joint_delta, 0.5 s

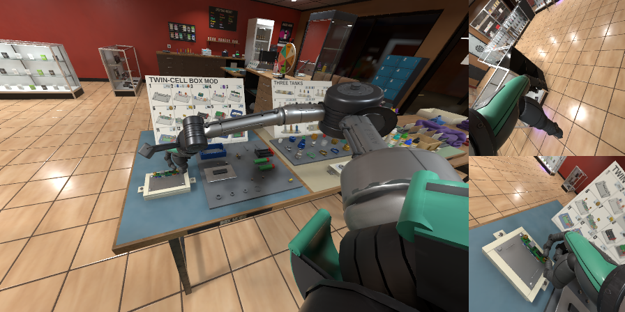R joints 121 58 -120 118 56 -59 75, 535 -194 37, 6 1 -100, 100 -4 6, 0, tips 12 38 106, 24 54 108, 7 44 72, -10 41 65, -21 40 59. L joints 109 68 -61 106 69 -112 58, 477 360 298, 0 0 -100, -85 -53 0, 96, tips 15 12 123, 21 -106 124, 4 -106 125, -13 -107 122, -28 -104 102. Torso joints 233. Base. Head -40 30. Camera 130 -58 400, 59 -56 -58, -64 -76 9

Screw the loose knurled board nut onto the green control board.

R499500499500499500501500t509503497i495497498m500500499r500500499l500500500 B500500500
